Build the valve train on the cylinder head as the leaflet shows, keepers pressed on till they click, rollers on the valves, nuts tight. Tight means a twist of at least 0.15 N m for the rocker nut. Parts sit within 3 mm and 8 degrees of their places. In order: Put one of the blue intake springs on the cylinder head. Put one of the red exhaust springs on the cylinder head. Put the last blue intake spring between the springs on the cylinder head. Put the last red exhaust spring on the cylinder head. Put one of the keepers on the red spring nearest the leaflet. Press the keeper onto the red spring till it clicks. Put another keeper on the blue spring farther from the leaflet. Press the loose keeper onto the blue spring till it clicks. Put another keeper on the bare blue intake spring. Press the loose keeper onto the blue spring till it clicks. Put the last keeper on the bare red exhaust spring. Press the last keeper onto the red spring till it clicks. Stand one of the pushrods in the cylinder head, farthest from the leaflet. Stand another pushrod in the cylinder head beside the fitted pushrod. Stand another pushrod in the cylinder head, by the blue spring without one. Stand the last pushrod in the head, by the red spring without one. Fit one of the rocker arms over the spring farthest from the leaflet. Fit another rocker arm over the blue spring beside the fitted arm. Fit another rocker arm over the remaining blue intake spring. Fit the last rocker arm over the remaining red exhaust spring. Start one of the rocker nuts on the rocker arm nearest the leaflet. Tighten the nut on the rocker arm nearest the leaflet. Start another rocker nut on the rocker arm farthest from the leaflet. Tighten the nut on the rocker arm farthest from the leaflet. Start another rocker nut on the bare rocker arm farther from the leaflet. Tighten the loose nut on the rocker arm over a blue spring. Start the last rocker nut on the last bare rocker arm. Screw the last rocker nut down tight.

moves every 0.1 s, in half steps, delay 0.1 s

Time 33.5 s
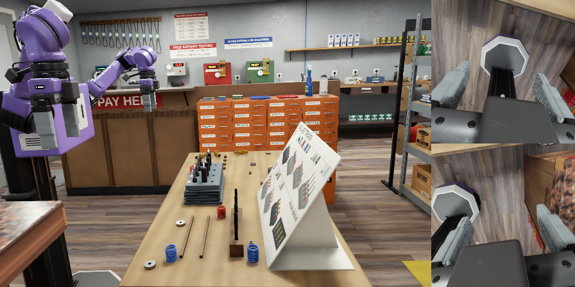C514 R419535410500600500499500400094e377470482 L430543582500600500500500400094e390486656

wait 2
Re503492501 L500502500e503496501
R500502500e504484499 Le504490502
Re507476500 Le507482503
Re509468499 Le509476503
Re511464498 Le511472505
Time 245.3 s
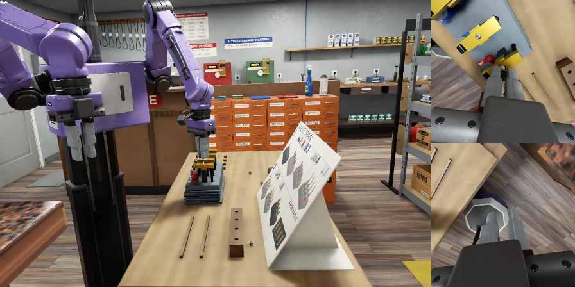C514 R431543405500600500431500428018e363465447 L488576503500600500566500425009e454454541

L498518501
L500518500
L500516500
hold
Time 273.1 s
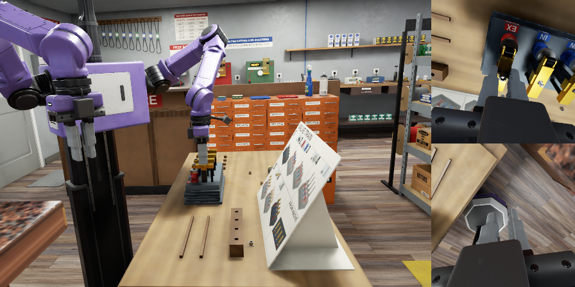C514 R431543405500600500431500428018e363465447 L488580503500600500489500599017e500474569

L500500500500360500500
L500500500500360500500e452456462
L500498500500362500500
L500498500502362499500
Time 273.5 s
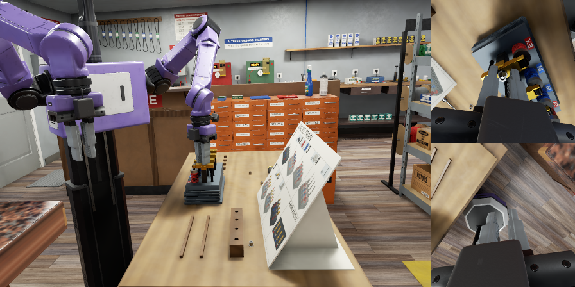C514 R431543405500600500431500428018e363465447 L487580503500600500421500561017e493466563

L500500500500362500500
L500500500500360500500e443470459
L500500500500360500500
L500498500500360500500
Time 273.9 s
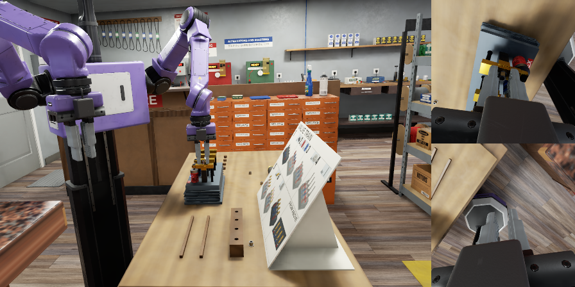C514 R431543405500600500431500428018e363465447 L487580503500600500401500485017e483460556

L500498500500362500500
L500498500500362500500
L500500500500362500500
L500500500500368500500
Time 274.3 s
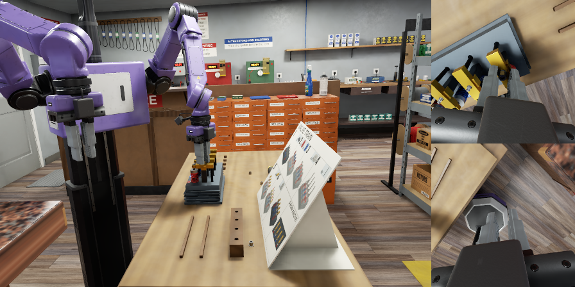C514 R431543405500600500431500428018e363465447 L487580503500600500451500413017e471456548

L501500502500406500500
L500500500500448500500
hold
L500500500498496501483
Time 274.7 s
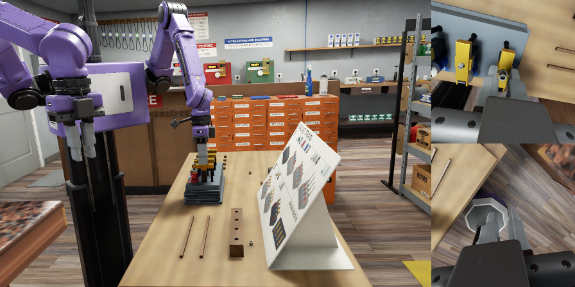C514 R431543405500600500431500428018e363465447 L487580503500600500500500400017e465455544

hold
hold
hold
hold
hold
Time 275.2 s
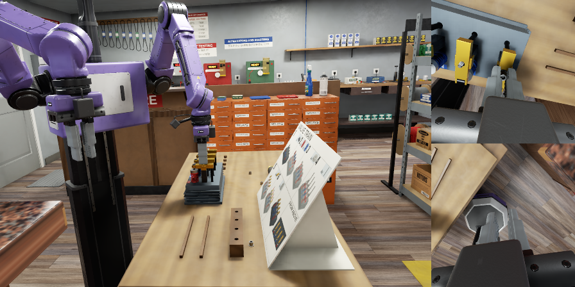C514 R431543405500600500431500428018e363465447 L487580503500600500501500400009e466455545

L500500500500544500500e522502514
L500500500500586500500
L500500500500618500500
L500500500500628500500
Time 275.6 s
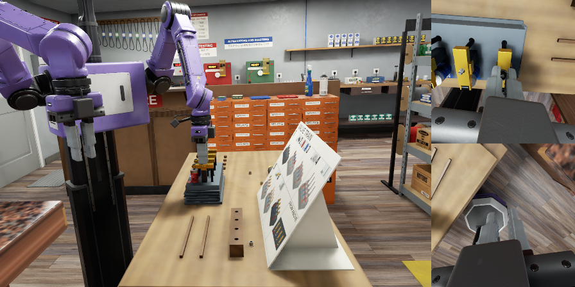C514 R431543405500600500431500428018e363465447 L487580503500600500465500406009e470456547

L500500500500630500500e560514539
L500500500500632500500
L500500500500632500500
L500500500499632503500
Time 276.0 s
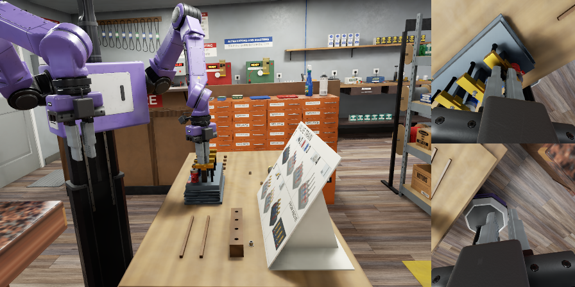C514 R431543405500600500431500428018e363465447 L488580503501600500410501457009e480458554

L499500498499630503500
L499500498500630500500
L499500498500630500500e557538541
L499500498500630500500
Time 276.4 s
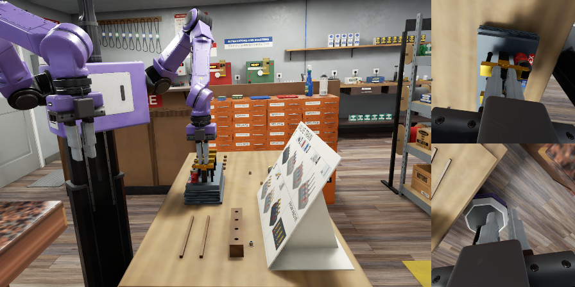C514 R432543405500600500431500428018e363465447 L488580503500600500405500530009e489463560

L499500498498630501500
L497500499499632503500
L497500499499632503500e545548537
L497500499500628500500
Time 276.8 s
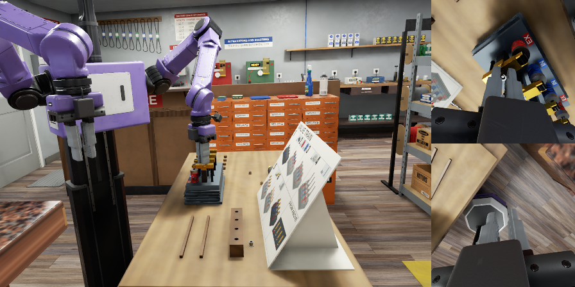C514 R432543405500600500431500428018e363465447 L488580503500600500452500588009e497471566

L497500499500608500500
L497500499500588500500
L497500499498572501500e521530517
L497500499501566502500
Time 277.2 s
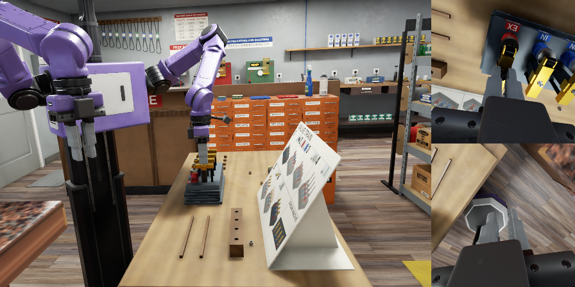C514 R432543405500600500431500428018e363465447 L488580503501600500502500600009e500475569

L497500499501564502500
L498500501501560502500
L498500501498550501500
L498500501500536500500
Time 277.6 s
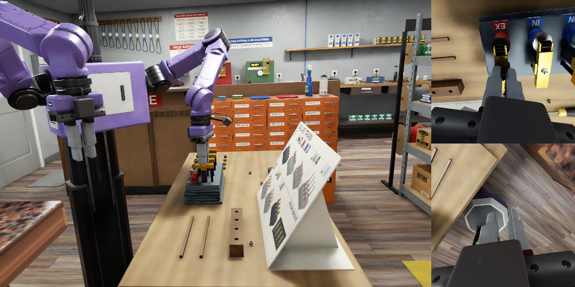C514 R432543405500600500431500428018e363465447 L488580503500600500540500592009e504479572

L498500501500526500500
L500500500500492500500
hold
hold
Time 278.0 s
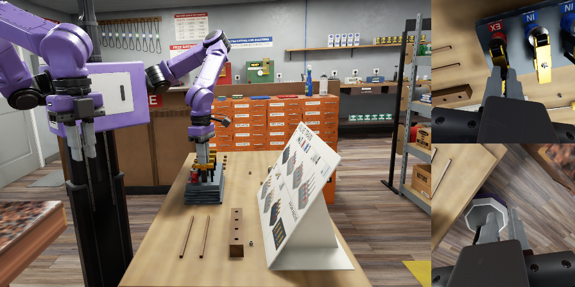C514 R431543405500600500431500428018e363465447 L488580503500600500545500589009e504480572

hold
hold
L500506500
L500512500
L500516500
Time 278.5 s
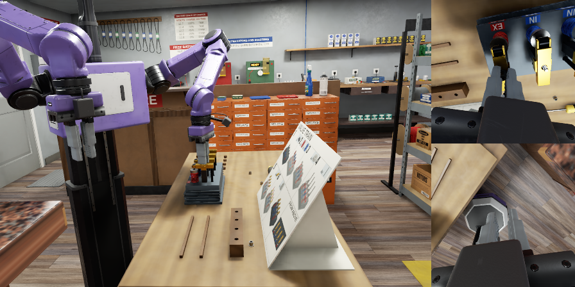C514 R431543405500600500431500428018e363465447 L488580503500600500542500591009e504479572

L500522500500502500500
L500524500501514502500
L500520500503526501500
L500520500501538502500
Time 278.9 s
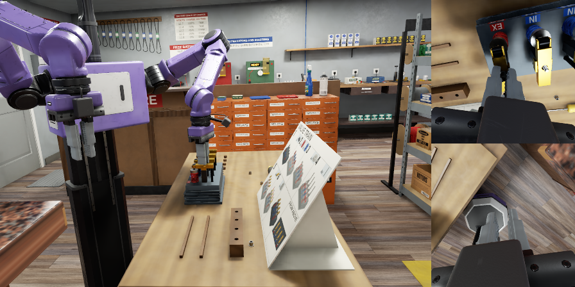C514 R431543405500600500431500428018e363465447 L488581503501600500547500588009e504480571

L500520500501542502500
L500520500501544502500e512526504
L500520500501542502500
L500520500501532502500
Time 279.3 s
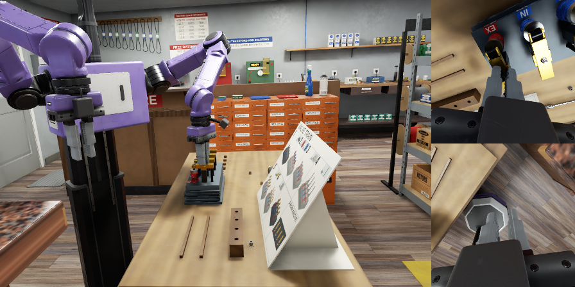C514 R431543405500600500431500428018e363465447 L488581503501600500563500577009e504481572

hold
hold
hold
hold
